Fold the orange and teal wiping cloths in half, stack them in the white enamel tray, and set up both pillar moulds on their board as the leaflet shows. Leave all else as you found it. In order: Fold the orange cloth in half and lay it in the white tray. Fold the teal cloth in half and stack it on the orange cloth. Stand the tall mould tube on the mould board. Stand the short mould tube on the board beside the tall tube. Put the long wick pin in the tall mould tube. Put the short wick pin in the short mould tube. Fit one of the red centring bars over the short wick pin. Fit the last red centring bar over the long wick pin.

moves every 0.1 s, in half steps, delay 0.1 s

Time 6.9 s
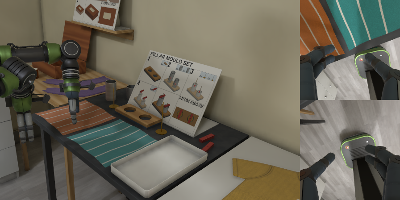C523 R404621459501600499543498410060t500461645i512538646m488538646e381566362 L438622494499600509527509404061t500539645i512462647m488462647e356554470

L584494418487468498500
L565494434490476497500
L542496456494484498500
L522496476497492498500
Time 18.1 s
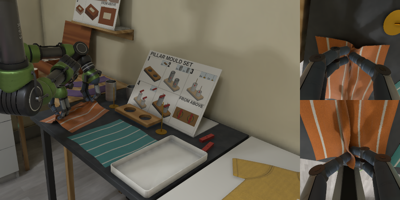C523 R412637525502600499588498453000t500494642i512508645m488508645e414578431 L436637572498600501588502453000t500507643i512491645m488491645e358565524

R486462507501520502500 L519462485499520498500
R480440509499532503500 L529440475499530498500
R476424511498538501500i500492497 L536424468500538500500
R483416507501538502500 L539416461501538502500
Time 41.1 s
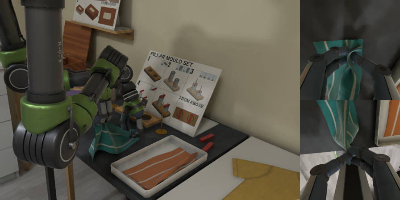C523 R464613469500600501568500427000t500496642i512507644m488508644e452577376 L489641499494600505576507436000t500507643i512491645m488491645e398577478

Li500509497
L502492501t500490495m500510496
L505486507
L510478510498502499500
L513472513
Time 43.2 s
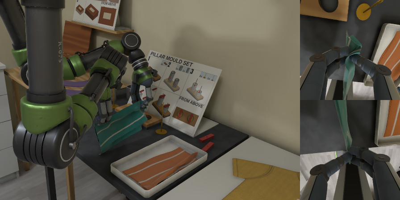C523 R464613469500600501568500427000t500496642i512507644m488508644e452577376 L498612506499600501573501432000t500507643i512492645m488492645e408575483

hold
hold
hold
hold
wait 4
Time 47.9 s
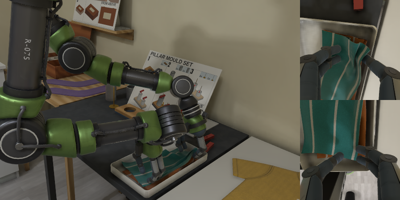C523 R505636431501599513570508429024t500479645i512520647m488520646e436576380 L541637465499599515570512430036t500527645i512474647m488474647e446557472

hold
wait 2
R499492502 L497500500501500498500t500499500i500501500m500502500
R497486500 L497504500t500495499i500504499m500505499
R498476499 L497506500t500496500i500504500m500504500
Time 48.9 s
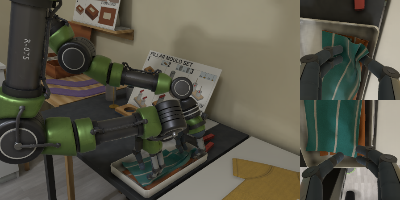C523 R505632431501599513570508429024t500479645i512520647m488520646e435575380 L541638465499599516570512430027t500523645i512478646m488479646e446557472

R496458486 L502498497t500497501i500504501m500504501
R494462485 L502498497t500497501m500504501
R494468485 L501498496t500498501i500503501m500504501
R494476488 L501498496t500496501i500505500m500504500
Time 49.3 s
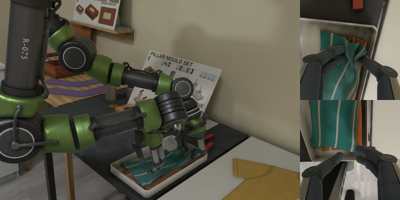C523 R505625428501599513570508429024t500479645i512520647m488520646e434575380 L542638465499599516570512430020t500519645i512482647m488483647e447556472

R496482492 Lt500495500i500506499m500506499
R497488495 L500498497t500495500i500506500m500506500
Lt500494500i500505500m500505500
Lt500495500i500505500m500505500
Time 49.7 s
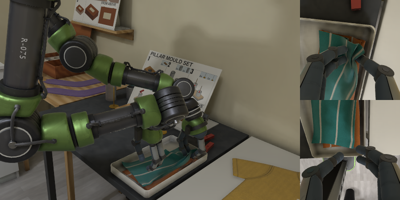C523 R504622427501599513570508429024t500479645i512520647m488520646e434575381 L542638464499599516570512430008t500514646i512488647m488489647e448556471

L498498499t500495500i500505500m500506500
L497492500t500494500i500505500m500506500
L492484501501498498500i500505500m500506500
L486474502504494495500t500493499i500506499m500507499
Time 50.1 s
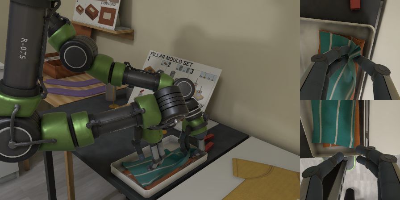C523 R504622427501599513570508429024t500479645i512520647m488520646e434575381 L542638464499599516570512430000t500510647i512492647m488493648e447556471

L479468504506490492500t500498499i500507499
L473460505509486489500t500493497i500505498m500507497
L469458506511484486500t500486494i500510496m500511495
L465458508514482486500t500480490i500514493m500515492
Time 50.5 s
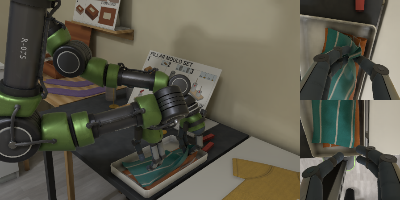C523 R504622427501599513570508429024t500479645i512520647m488520646e434575381 L540633465502598519575511434000t500510647i512493648m488495648e438563471

L465462508514482486500t500479490i500515493m500516492
L472472506510486490500
L482484504505492494500t500480490
hold
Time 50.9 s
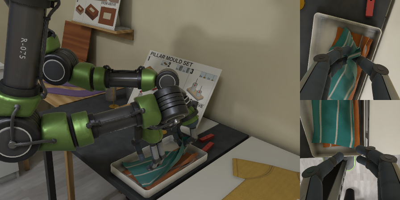C523 R504622427501599513570508429024t500479645i512520647m488520646e434575381 L535627466507596526581509442000t500509647i512494648m488495648e430567470

hold
hold
hold
hold
L485492506502494497500
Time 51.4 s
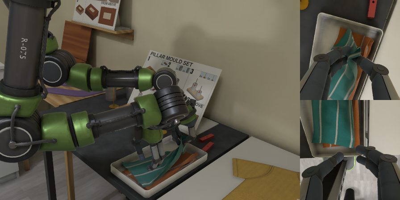C523 R504622427501599513570508429024t500479645i512520647m488520646e434575381 L535627466508596527581509443000t500509647i512494648m488495648e430568470

L473486512503490492500
L461480517505484491500
L454476520506482489500
L450474522506482489500
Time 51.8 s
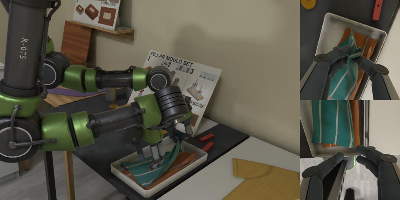C523 R504622427501599513570508429024t500479645i512520647m488520646e434575381 L530624468510595529586507449000t500509647i512494648m488495648e423571470

L450474522507482488500
L454476520506482489500
L458478518506484489500
L470484512
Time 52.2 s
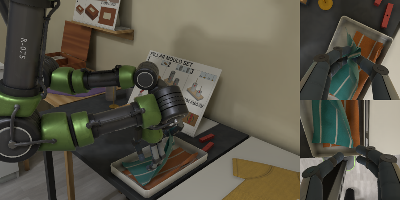C523 R504622427501599513570508429024t500479645i512520647m488520646e434575381 L522620472513593533590503458000t500509647i512494648m488495648e414574471

L484492508502494497500
L493496502
hold
hold
hold
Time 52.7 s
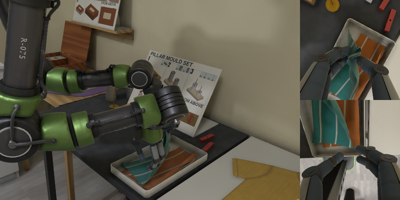C523 R504622427501599513570508429024t500479645i512520647m488520646e434575381 L521619473513593535592502460000t500509647i512494648m488495648e412575471

L509508502496506505500
L520518503491512508500
L529526505487518513500
L533530503488520516500
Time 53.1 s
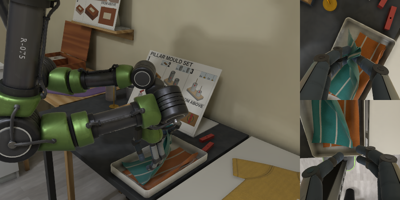C523 R504622427501599513570508429024t500479645i512520647m488520646e434575381 L523622473511595531589504455000t500509647i512494648m488495648e415573471

L534530499488522516500
L535532494490522515500
L535530492490522515500
L533530490492520514500
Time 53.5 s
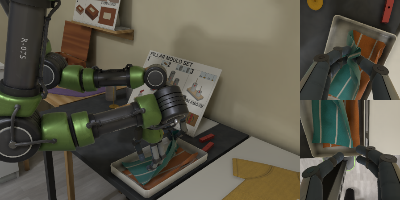C523 R504622427501599513570508429024t500479645i512520647m488520646e434575381 L529627472505597524583509444000t500509647i512494648m488495648e425570472

L531530489493518512500
L530532488493516509500
L530532488493516509500
L527532488493514509500
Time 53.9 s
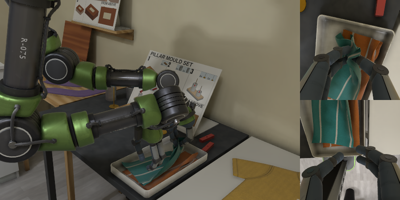C523 R504622427501599513570508429024t500479645i512520647m488520646e434575381 L534633470501598520576512436000t500509647i512494648m488495648e435565473

L524530489494514508500
L521526489495512506500i500514493
L513518493t500487493i500508495m500510494
L507510495t500499497i500498498m500498497
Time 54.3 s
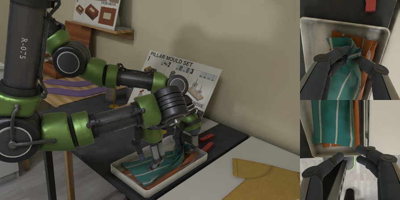C523 R504622427501599513570508429024t500479645i512520647m488520646e434575381 L539638468498599517571513431000t500509646i512494647m488495648e443559473

Lt500508499i500491499m500490498
L498500499500500500500t500509500i500490500m500489499
Lt500509500i500491500
Lt500504500i500496500m500496500
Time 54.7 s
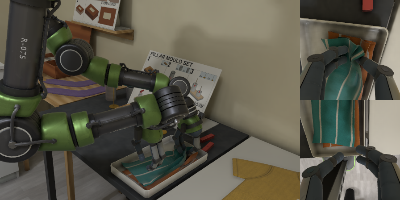C523 R504622427501599513570508429024t500479645i512520647m488520646e434575381 L539638468498599517570514430015t500516645i512485646m488485646e444559473

Lt500501500i500499500m500499500
Lt500502500i500497500m500497500
L498496499498500499500
L500496497t500505500i500495500m500495500
L502496497
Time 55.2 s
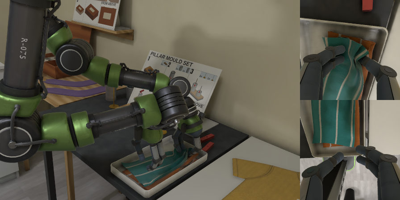C523 R504622427501599513570508429024t500479645i512520647m488520646e434575381 L539638468498599517570513430022t500520645i512481646m488481646e444559473

L505496494t500505500i500496500m500496500
L506494492t500504500i500496500m500495500
L505494491t500504500i500495500m500495500
L503494492t500505500i500495500m500495500
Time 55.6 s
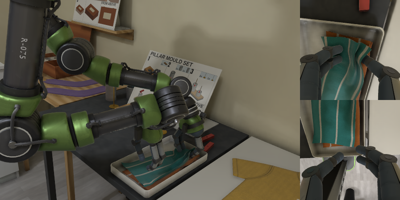C523 R504622427501599513570508429024t500479645i512520647m488520646e434575381 L540638467498599516570513430033t500525645i512476646m488476646e445558472

L503494492i500496500m500496500
L505492494t500505500i500495500m500495500
L505492494
hold
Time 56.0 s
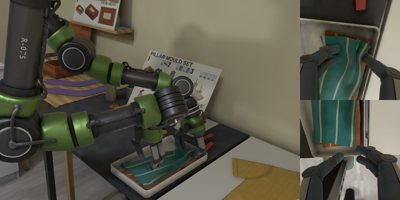C523 R504622427501599513570508429024t500479645i512520647m488520646e434575381 L541637466498599516571513430043t500531645i512471646m488470646e446557472

L500494497
hold
hold
hold
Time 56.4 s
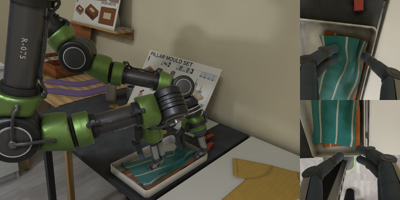C523 R504622427501599513570508429024t500479645i512520647m488520646e434575381 L542636465498599516570513430045t500532645i512469646m488469646e447557472

R499484504501500498500i500499499 L497474500t500505500i500495500m500495500
R501468511502498497500t500503499i500496499m500498500 L497452500t500513500i500487500m500487500
R504452537511494489500t500502500i500499500 L498434503
R507444562523486480500t500504499i500497499 L493430509i500491500
R509450586539480470500t500500501i500501500 L487426533498500503500m500496500
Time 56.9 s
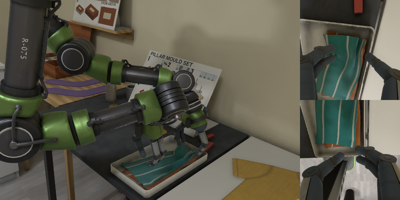C523 R505617430504599516571508430020t500481645i512518646m488518646e434575380 L542629465498599516570513430067t500543645i512459647m488459646e444558472

R510464597551476464500t500502500i500498500m500498500 L479422559496500505500
R509480601558476462500t500499501i500501501m500500501 L470424593494502508500t500501500
R510488600563476463500 L459430613495502509500
R511494596565478462500t500499500m500501500 L454438626495500509500
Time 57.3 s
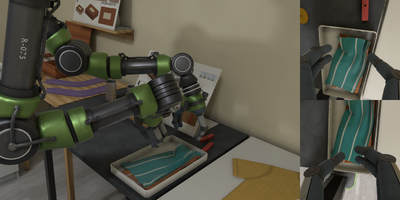C523 R507612446518588543581511443019t500482645i512517647m488518647e432574378 L538617475496599514570513430071t500545645i512456647m488456646e442560477

R511496590567478461500 L450444631495498509500
R508500583567480461500 L446452633495498506500
R509500579568480462500 L443458633495496506500
R509502576568482462500 L439464633493494502500
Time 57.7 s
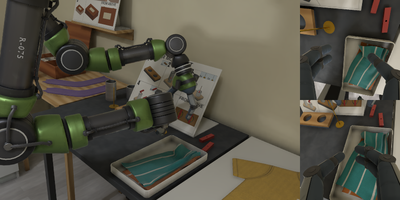C523 R510611462527562574590511458020t500481645i512518647m488518646e432574377 L531608497492599511570514430071t500545645i512456647m488456646e438562486

R509502576567484464500 L433472633494492501500
R510502574566484465500 L426482630494492498500
R508500570562486467500 L420490628492490497500
R508500557551488471500 L412496624492490497500
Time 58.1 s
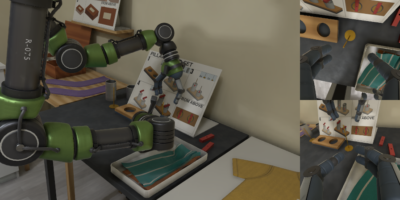C523 R511610475527524593595506471020t500481645i512518647m488518646e440576379 L520604518492599507572511432071t500545645i512456647m488456646e432564494

R505500542539492477500 L407500621495490496500
R501498524524494486500 L402506614497490498500
R499498512 L399508612498490496500
L396508609498488496500
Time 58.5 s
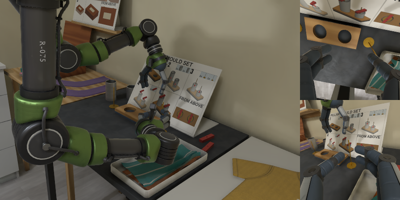C523 R512610482524501597597500476020t500481645i512518647m488518646e447577383 L505605538494600503576507436071t500545645i512456647m488456646e424566500

L395508608498488496500
L394508605498488496500
L393508604498488496500
L393508604498486496500
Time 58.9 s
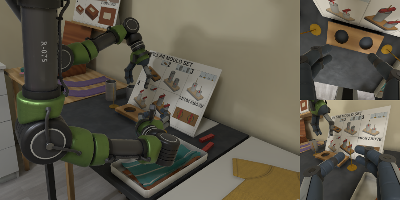C523 R512610482524500597597500476020t500481645i512518647m488518646e447577383 L488606555496600501581504441071t500545645i512456647m488456646e416568505

L391506603498486496500
L392506601498486496500
L397504595500488497500
L415504578500490497500
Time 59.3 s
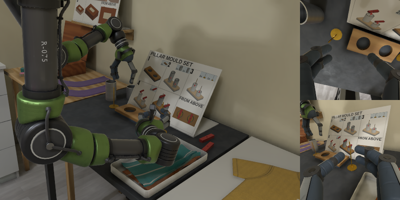C523 R512610482524500597597500476020t500481645i512518647m488518646e447577383 L471607572499600499585500447071t500545645i512456647m488456646e410567511

L436502559501492498500
L461500533
L480498515
hold
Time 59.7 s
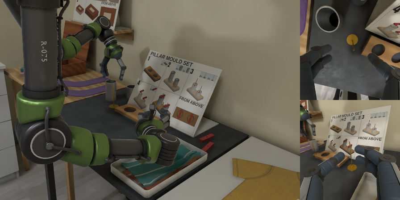C523 R512610482524500597597500476020t500481645i512518647m488518646e447577383 L461608582500600499587499451071t500545645i512456647m488456646e407566514

hold
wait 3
R500498497 L501498496
R501500496
hold
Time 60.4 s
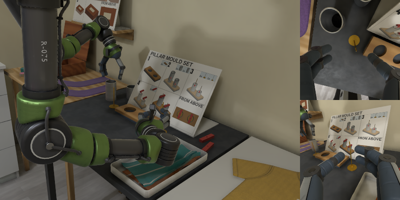C523 R512610482524500597597500476020t500481645i512518647m488518646e447577383 L461608582500600500587500451071t500545645i512456647m488456646e407566514

hold
hold
hold
B504500503
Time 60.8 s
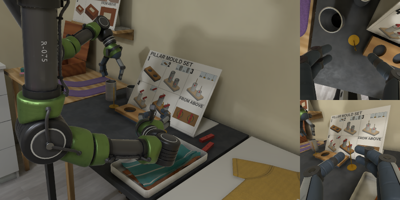C523 R512610482524500597597500476020t500481645i512518647m488518646e447577383 L461608582500600500587500451071t500545645i512456647m488456646e407567514

B514502511
B527504520
B537506527
B539506528
